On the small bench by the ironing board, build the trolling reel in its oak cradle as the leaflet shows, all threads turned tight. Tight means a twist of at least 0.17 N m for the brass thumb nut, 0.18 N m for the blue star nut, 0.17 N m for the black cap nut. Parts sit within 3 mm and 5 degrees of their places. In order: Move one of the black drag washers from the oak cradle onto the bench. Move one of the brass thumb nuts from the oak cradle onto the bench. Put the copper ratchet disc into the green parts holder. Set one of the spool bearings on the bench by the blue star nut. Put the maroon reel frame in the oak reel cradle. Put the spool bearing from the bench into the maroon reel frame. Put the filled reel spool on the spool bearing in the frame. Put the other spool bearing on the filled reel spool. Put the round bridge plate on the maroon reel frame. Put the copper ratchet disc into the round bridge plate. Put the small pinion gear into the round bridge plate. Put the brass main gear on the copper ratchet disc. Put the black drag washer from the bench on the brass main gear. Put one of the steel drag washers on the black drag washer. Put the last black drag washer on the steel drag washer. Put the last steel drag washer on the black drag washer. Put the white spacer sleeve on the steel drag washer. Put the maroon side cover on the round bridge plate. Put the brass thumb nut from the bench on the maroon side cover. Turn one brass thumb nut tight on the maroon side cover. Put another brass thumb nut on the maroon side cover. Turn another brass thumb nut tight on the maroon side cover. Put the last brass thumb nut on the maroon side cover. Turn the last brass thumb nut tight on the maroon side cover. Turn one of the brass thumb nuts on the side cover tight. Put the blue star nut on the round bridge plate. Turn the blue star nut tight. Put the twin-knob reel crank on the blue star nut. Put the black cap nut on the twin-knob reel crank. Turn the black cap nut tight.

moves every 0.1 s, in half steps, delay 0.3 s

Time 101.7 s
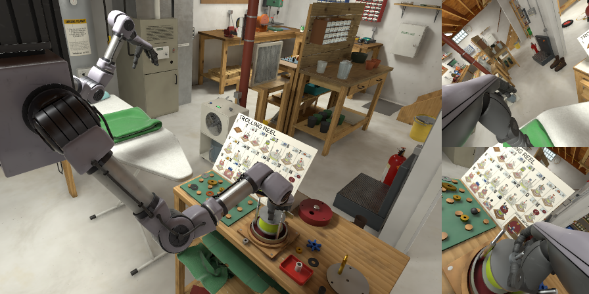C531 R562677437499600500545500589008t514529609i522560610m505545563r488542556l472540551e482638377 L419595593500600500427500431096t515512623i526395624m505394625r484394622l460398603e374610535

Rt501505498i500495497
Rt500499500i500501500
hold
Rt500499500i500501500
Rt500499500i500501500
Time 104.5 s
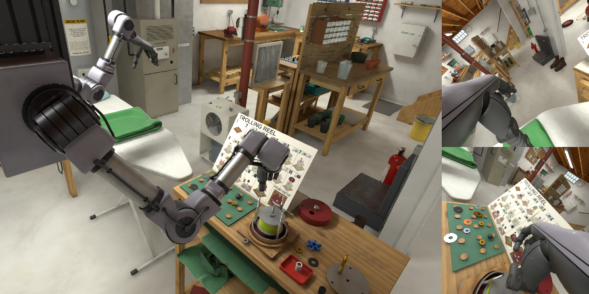C531 R548654449500600500512500599012t515527609i523566610m505544574r489540566l473538560e486635382 L419595593500600500427500431096t515512623i526395624m505394625r484394622l460398603e374610535

R447548546500462500500
R449546545500462500500
R447546544500462500500
R445548546500460500500
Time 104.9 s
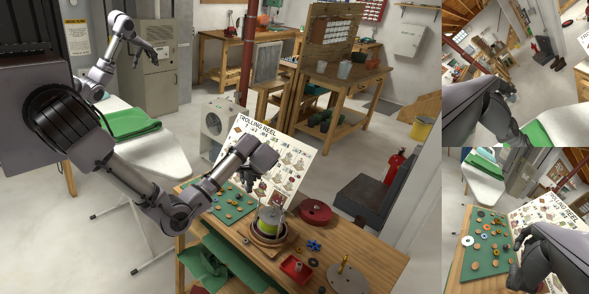C531 R536664458500600500484500599012t515527609i523566610m505544574r489540566l473538560e480639391 L419595593500600500427500431096t515512623i526395624m505394625r484394622l460398603e374610535

R445548546500462500500
R447544546500462500500
R445548544500462500500
R450546541500464500500
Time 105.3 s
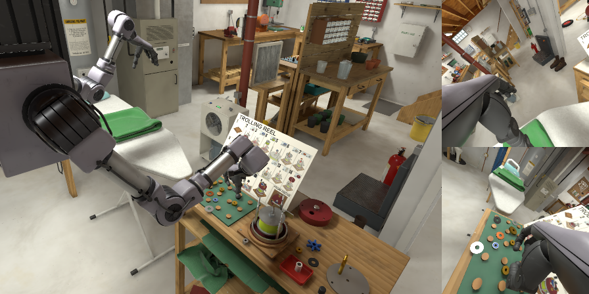C531 R525674468500600500457500590012t515527609i523566610m505544574r489540566l473538560e474640402 L419595593500600500427500431096t515512623i526395624m505394625r484394622l460398603e374610535

R465544530500474500500
R479538520500484500500
R491524506
R496508503500498500500
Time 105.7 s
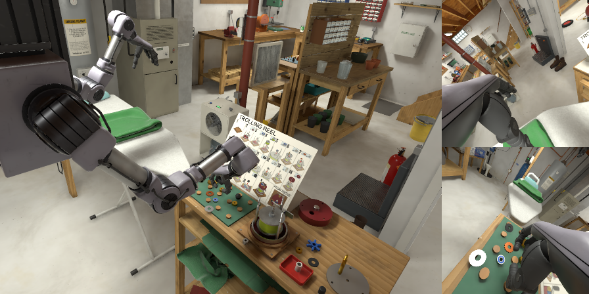C531 R514684476500600500435500576012t515527609i523566610m505544574r489540566l473538560e468639413 L419595593500600500427500431096t515512623i526395624m505394625r484394622l460398603e374610535

hold
hold
hold
hold
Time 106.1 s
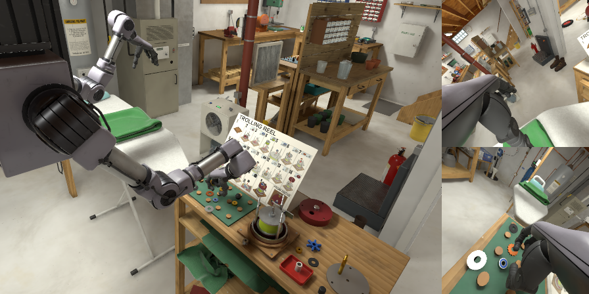C531 R512688478500600500431500573012t515527609i523566610m505544574r489540566l473538560e467638416 L419595593500600500427500431096t515512623i526395624m505394625r484394622l460398603e374610535

hold
R497504496505500495500
R495508493511500492500
R490516490514500489500
R490522490516498487500
R493534495
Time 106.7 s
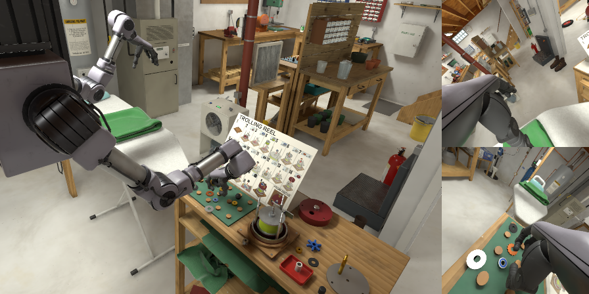C531 R512689478502600502431500573012t515527609i523566610m505544574r489540566l473538560e467639416 L419595593500600500427500431096t515512623i526395624m505394625r484394622l460398603e374610535

R500542500506500497500
R505536505
R502526502
R500512500
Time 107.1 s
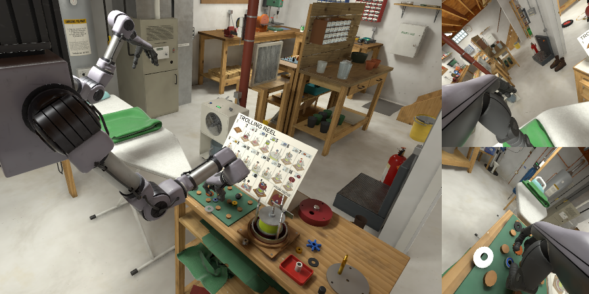C531 R511694477508599511431498572012t515527609i523566610m505544574r489540566l473538560e462644410 L419595593500600500427500431096t515512623i526395624m505394625r484394622l460398603e374609535

R500504500
hold
Rt500502500i499496500
Rt500504500i499495500
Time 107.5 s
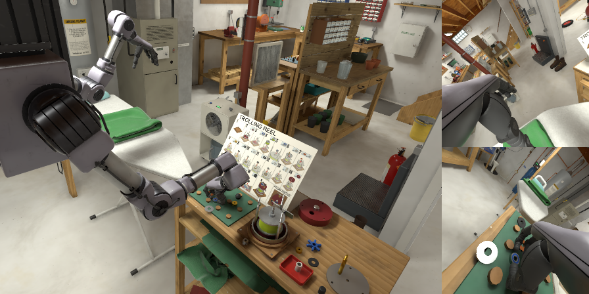C531 R511699477508599512431497572012t515527609i523566610m505544574r489540566l473538560e462644410 L419595593500600500427500431096t515512623i526395624m505394625r484394622l460398603e374610535

Ri499495500
Rt500503500i499494500
Rt501500499i500498498r500500499
Rt501503498i500496497m500500498r500500497l500500498
Rt501502498i500498497m500500497
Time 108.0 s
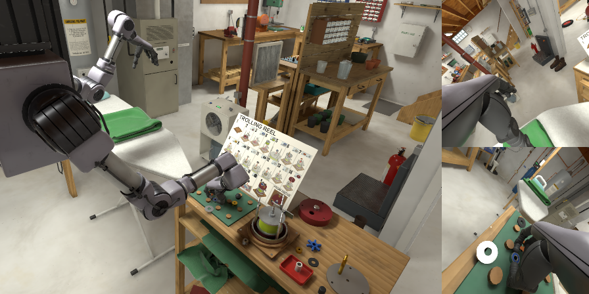C531 R511699477508599511431498572008t515530609i522562610m505544574r489540566l473538560e462644410 L419595593500600500427500431096t515512623i526395624m505394625r484394622l460398603e374610535

Rt501504499i500497499m500500497r500500497l500500497
Rt500503499m500500497r500500497
Rm500500497l500500498
Rm500500497r500501498l500500498
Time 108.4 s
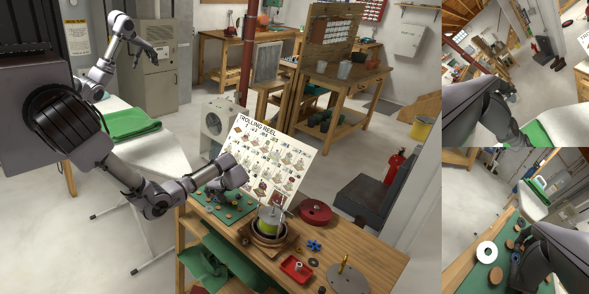C531 R511699477508599511431498572008t515529608i522561609m505544572r489540564l473538558e462644410 L419595593500600500427500431096t515512623i526395624m505394625r484394622l460398603e374610535

hold
hold
R500478500m500500499r500501499l500501499
R500454500
R500426500
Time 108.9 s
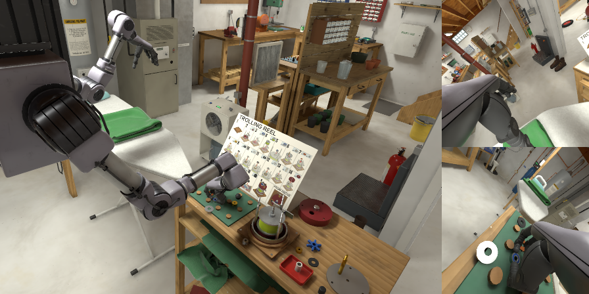C531 R511699477508599511431498572008t515529608i522560610m505544568r489541561l473538555e462644410 L419595593500600500427500431096t515512623i526395624m505394625r484394622l460398603e374610535

R500406500t501504499i500496499r500500499
R504392499498502500500i500496498m500500499l500500499
R508386497498504500500t501505498i500495498m500501498r500501498l500501498
R522394484500514500500t501506498m500500497r500501498
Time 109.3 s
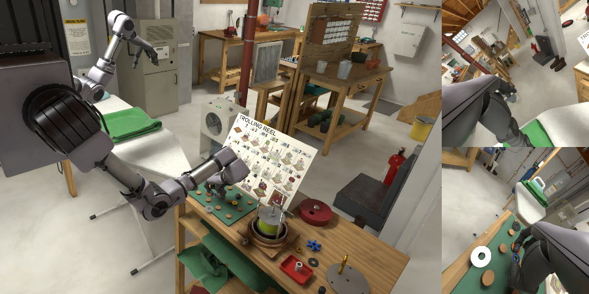C531 R511690477509599512431498572008t515529608i522560610m505544567r488542560l473539554e462644410 L419595593500600500427500431096t515512623i526395624m505394625r484394622l460398603e374610535

R538412471500526500500t501507497i499494497m500501497r500501498l500501498
R548442461500534502500r500501498
R554470458500536502500t501508498i499493497
R555488454500538502500
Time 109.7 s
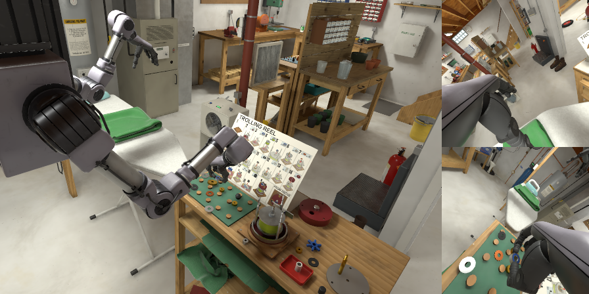C531 R513668476510599511434498575008t515530608i522560610m505544565r488542558l472540553e465643410 L419595593500600500427500431096t515512623i526395624m505394625r484394622l460398603e374610535

R557490456500540500500t502505499i500495498
R557490456500540500500t502503498i500496498m500500501r500499501
R555490456500540500500m500499502r500499502l500500501
R555492456500540500500l500499502
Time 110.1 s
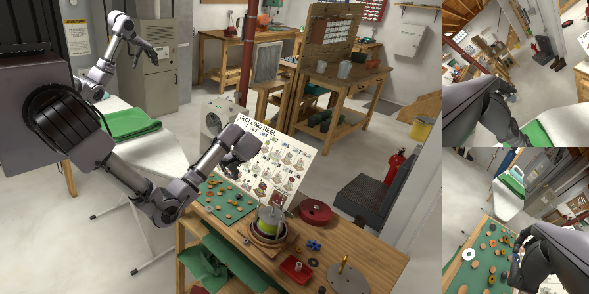C531 R524659467512599508456498590007t514530609i522560610m505545563r488543556l472540551e472642400 L419595593500600500427500431096t515512623i526395624m505394625r484394622l460398603e374610535

R555490456502540498500t501504499m500499502r500499502
R557490456502538498500
R557490456500538500500
R556490458500538500500m500500501
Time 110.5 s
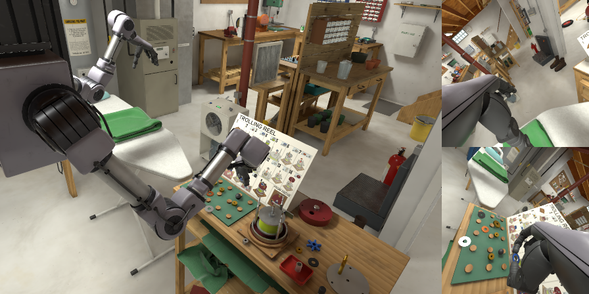C531 R536657458513599504483498599007t515530608i522560610m505544565r488542558l472540552e477641389 L419595593500600500427500431096t515512623i526395624m505394625r484394622l460398603e374610535

R556490458500540498500
R555492456500540498500
R555496456500538500500t501505498
R548518461500534500500t501506498i500495498m500501498r500501499l500500499
